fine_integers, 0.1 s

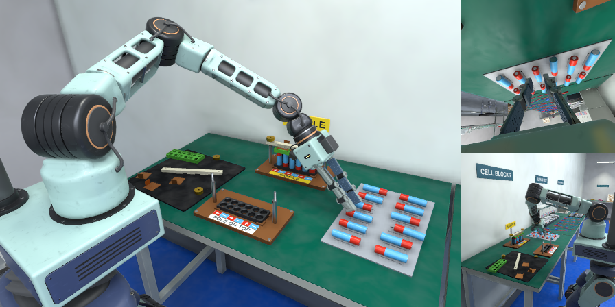R 507 -316 832, 2 -65 -76, 100 3 0, 29. Base. Camera -180 -523 1300, 68 59 -44, 63 -78 -6
50688,-31586,83241,17844,18349,-6554,2893,0,0,0

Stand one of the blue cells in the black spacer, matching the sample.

50620,-31684,82101,17990,18344,-6530,2892,-2,22,0
